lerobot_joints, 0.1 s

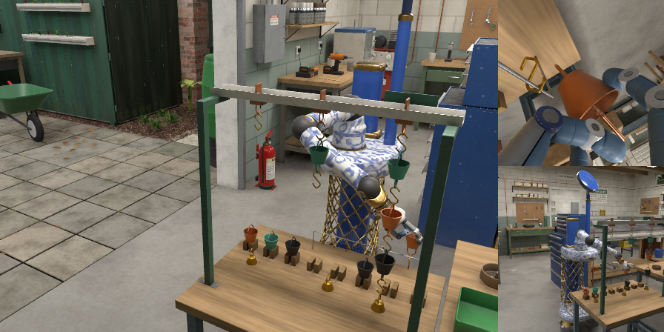R joints 19 90 62 100 -59 31 -70, 403 356 131, -23 61 -76, -52 59 62, 48, tips 0 28 102, 32 13 149, -31 14 148. Torso joints 571. Base. Camera 1788 507 910, -80 -47 -37, -51 86 0
{"j1.pos": 18.6, "j2.pos": 90.2, "j3.pos": 62.3, "j4.pos": 100.1, "j5.pos": -59.4, "j6.pos": 30.6, "j7.pos": -69.9, "grip.pos": 34, "thumb_x.pos": 0.0, "thumb_y.pos": 28.4, "thumb_z.pos": 102.5, "index_x.pos": 31.7, "index_y.pos": 13.2, "index_z.pos": 149.0, "middle_x.pos": -30.5, "middle_y.pos": 14.1, "middle_z.pos": 148.4, "t1.pos": 571.2, "forward.pos": 0.0, "left.pos": 0.0, "turn_left.pos": 0.0}

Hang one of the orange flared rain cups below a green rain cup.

{"j1.pos": 18.1, "j2.pos": 92.7, "j3.pos": 64.2, "j4.pos": 96.0, "j5.pos": -59.3, "j6.pos": 34.5, "j7.pos": -72.7, "grip.pos": 23, "thumb_x.pos": 0.0, "thumb_y.pos": 28.4, "thumb_z.pos": 102.2, "index_x.pos": 17.0, "index_y.pos": 10.3, "index_z.pos": 145.6, "middle_x.pos": -16.0, "middle_y.pos": 11.7, "middle_z.pos": 145.1, "t1.pos": 571.5, "forward.pos": 0.0, "left.pos": 0.0, "turn_left.pos": 0.0}
